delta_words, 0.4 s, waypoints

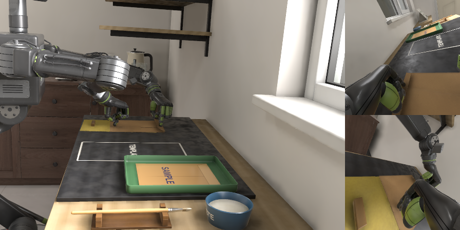R -204 386 1462, 13 98 13, 66 -18 73, 0, tips 21 44 80, 20 36 118, 6 43 74, -10 40 67, -22 39 60. L -35 378 1488, -2 96 -29, -68 20 70, 0, tips 21 -44 80, 15 -60 127, 6 -44 74, -10 -40 66, -22 -39 60. Base. Camera 413, 1 22 97, 100 -6 0

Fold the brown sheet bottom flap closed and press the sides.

R left 1 down 13 near 3 tipnear 1t501500500i498512506m500500500r500500500l500500500 L left 4 down 17 near 27 tipaway 1 cw 1 tipleft 2t501500500i501507498m500500501r500500500l500501501 B500500500
